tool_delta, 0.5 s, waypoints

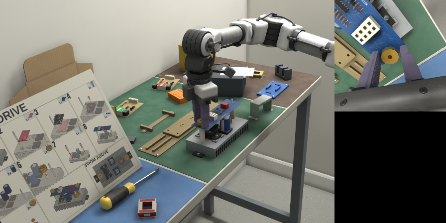R 52 593 1081, 0 100 0, 42 0 -91, 31. Base. Camera 697, -3 46 89, 100 7 0

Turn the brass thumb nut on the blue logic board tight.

R500500500500500506482 B500500500
